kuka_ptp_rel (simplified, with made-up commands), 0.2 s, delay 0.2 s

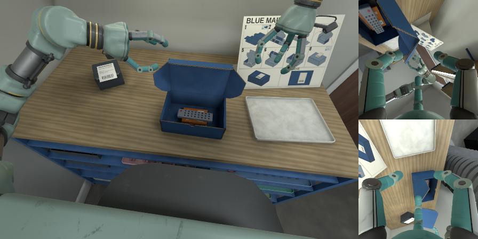R joints 107 28 -105 59 -105 124 21, 575 -230 1110, -21 11 -97, -80 54 24, 74, tips 0 -45 147, 39 23 147, -39 23 147. L joints 55 51 -36 114 -106 68 54, 537 135 1145, 42 -80 -43, 90 43 7, 74, tips 0 45 147, 39 -22 147, -39 -23 147. Torso joints 407. Base. Head 7 55. Camera 99 10 1430, 57 7 -82, 13 -99 0

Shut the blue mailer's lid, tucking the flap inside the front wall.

R: PTP_REL {A1 -1.81, A2 1.70, A3 3.50, A4 3.66, A5 0.96, A6 -3.69, A7 4.34}
R: GRIP(74.4)
L: PTP_REL {A1 11.96, A2 -1.18, A3 -9.34, A4 -7.77, A5 -1.77, A6 15.00, A7 -3.40}
L: GRIP(74.2)
